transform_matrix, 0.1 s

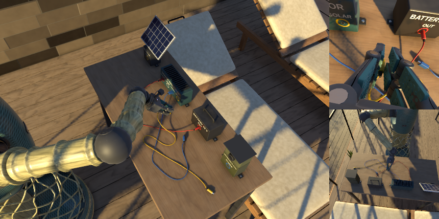R 865 -179 116, 64 -18 -75, -27 -96 0, 11. Base. Camera 411 -889 1277, 31 50 -81, 86 -51 1
matrix: 0.721 -0.267 0.639 0.865 -0.199 -0.964 -0.179 -0.179 0.663 0.002 -0.748 0.116; gripper: 0.011
base: 0.000 0.000 0.000

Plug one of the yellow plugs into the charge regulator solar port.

matrix: 0.682 -0.148 0.716 0.869 -0.103 -0.989 -0.106 -0.130 0.724 -0.001 -0.690 0.101; gripper: 0.000
